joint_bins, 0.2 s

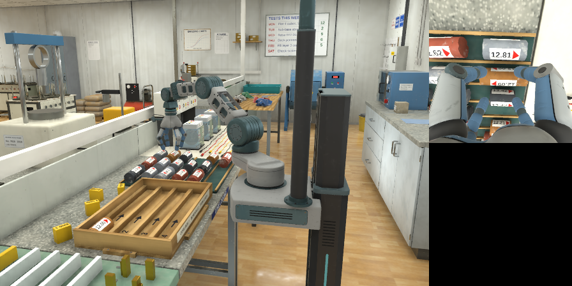R joints 54 -21 45 62 -1 74 101, 571 -403 93, -1 1 -100, -69 -72 0, 79, tips 0 -49 157, 49 0 157, 0 49 158, -49 0 158. Torso joints 552. Base. Camera -46 1262 537, 22 -94 -24, -97 -23 -1

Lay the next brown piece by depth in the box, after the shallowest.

127 131 134 125 129 126 130 125 128 128 128 128 128 128 128 128 128 128 128 128 128 128 128 128
